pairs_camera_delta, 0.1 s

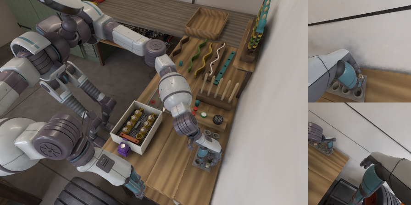R -106 243 574, 1 63 78, 90 34 -28, 119, tips 21 -14 152, 30 130 154, 6 130 155. L 254 286 847, 3 87 50, -100 5 -3, 8, tips 21 -38 153, 23 -78 155, 8 -54 93. Base. Camera 880, -2 -63 -78

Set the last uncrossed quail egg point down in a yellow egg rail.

R: thumb thumb_x=+0 thumb_y=+0 thumb_z=+0 index index_x=+0 index_y=+0 index_z=+0 middle middle_x=+0 middle_y=+0 middle_z=+0 | L: position x=+0 y=-1 z=-2 grip=-8 thumb thumb_x=+1 thumb_y=-5 thumb_z=-1 index index_x=+1 index_y=+5 index_z=-1 middle middle_x=+0 middle_y=+1 middle_z=-3 | base forward=+0 left=+0 turn_left=+0.0
